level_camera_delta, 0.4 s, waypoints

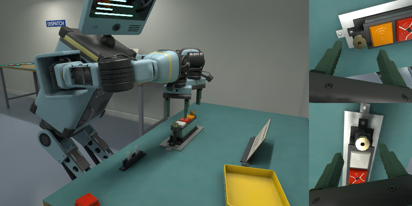R 92 306 885, 0 100 -1, -98 0 19, 60. L 185 304 1046, 0 100 0, -84 0 -54, 60. Base. Camera 442, 0 28 96, 100 0 0

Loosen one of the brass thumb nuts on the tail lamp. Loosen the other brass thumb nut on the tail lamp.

R498508498500506500480 L500508500500508500480 B500500500
